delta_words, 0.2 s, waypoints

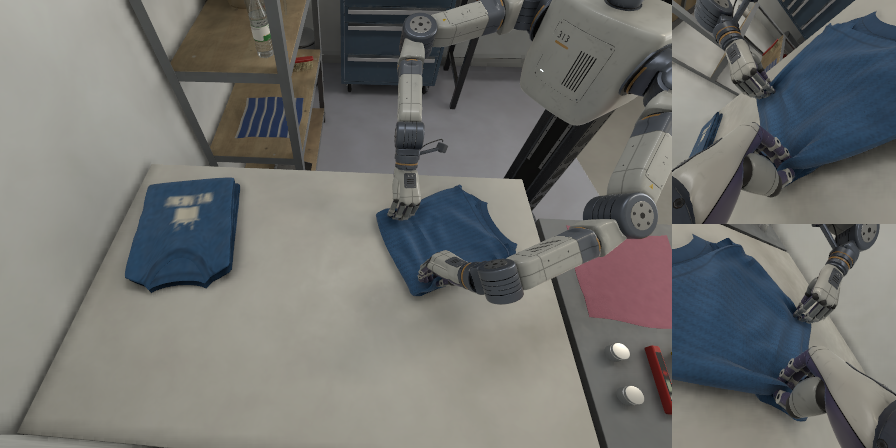R 174 808 560, -18 98 -3, 17 0 -99, 3, tips 16 42 123, 21 61 126, 3 58 125, -13 59 123, -30 62 111. L 243 808 343, -16 99 -7, 44 0 -90, 4, tips 15 -38 124, 21 -57 127, 3 -58 126, -13 -59 123, -30 -62 111. Base. Camera 1641, -2 84 54, 100 2 0

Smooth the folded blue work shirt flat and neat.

R up 3 open 45t499472500i500518499m501518499r501518499l502518499 L up 4 open 43t500524500i500478498m501481500r501481499l502483499
